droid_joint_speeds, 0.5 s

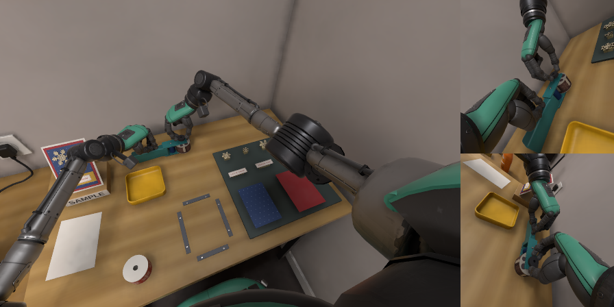R joints 62 9 -39 41 70 -70 -64, 623 -67 68, 2 1 -100, 27 96 1, 21, tips 15 28 125, 24 65 126, 7 64 126, -10 42 56, -22 42 51. L joints 37 16 -33 72 56 -40 -32, 619 37 52, 26 -25 -93, -67 65 -37, 0, tips 16 -43 117, 25 -51 126, 4 -41 120, -10 -42 60, -22 -40 55. Torso joints 287. Base. Camera 104 -30 558, 59 -26 -76, -37 -93 3

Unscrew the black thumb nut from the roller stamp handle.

[-0.22, 0.18, -0.03, 0.56, -0.26, 0.18, 0.76, 0.64, 0.000, -0.012, 0.000, 0.000, 0.011, 0.000, 0.000, 0.017, -0.002, 0.001, -0.003, 0.012, 0.000, -0.004, 0.011, 0.00, 0.00, 0.00, 0.00, 0.00, 0.00, 0.00, 1.00, 0.000, 0.000, 0.000, 0.000, 0.000, 0.000, 0.000, 0.000, 0.000, 0.000, 0.000, 0.000, 0.000, 0.000, 0.000, 0.000, 0.000, 0.000, 0.000]
